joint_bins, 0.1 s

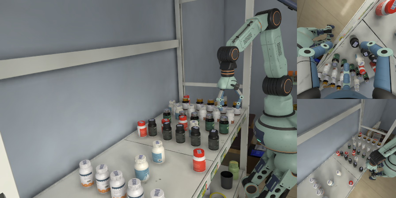R joints -37 3 111 -5 60 57, 321 234 250, 1 0 -100, 95 -31 1, 79, tips 0 -48 146, 41 24 146, -41 24 147. Torso joints 291. Base. Camera 588 1271 601, 11 -96 -27, -99 -9 -8

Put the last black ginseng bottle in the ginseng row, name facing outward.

122 126 131 127 127 134 143 128 128 128 128 128 128 128 128 128 128 128 128 128
